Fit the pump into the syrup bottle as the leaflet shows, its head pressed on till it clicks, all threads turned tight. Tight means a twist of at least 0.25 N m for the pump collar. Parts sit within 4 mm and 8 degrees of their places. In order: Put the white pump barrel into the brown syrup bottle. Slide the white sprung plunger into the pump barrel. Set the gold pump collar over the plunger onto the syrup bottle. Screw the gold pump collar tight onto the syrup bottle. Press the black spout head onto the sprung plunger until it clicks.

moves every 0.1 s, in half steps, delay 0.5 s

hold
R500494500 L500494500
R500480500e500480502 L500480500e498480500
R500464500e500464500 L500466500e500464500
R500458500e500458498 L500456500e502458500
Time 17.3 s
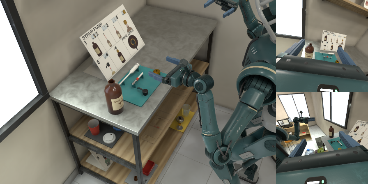C543 R581691594425507435434489575110e658753636 L506698498425507566566498575110e561760429

R500464500e503462497 L500462500e504462501
R500474500e503472497 L500474500e504474501
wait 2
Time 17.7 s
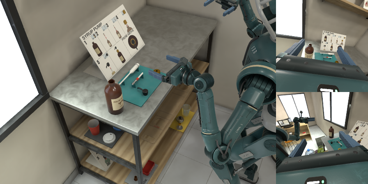C543 R581686594425507435434489575110e658749636 L506693498425507566566498575110e561755429

hold
hold
hold
B504502506
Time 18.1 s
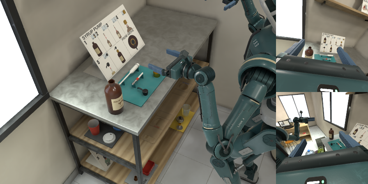C543 R581681594425507435434489575110e658743636 L506688498425507566566499575110e562750429

B514507519
B525514534
B536521548
B544526559
B549529567
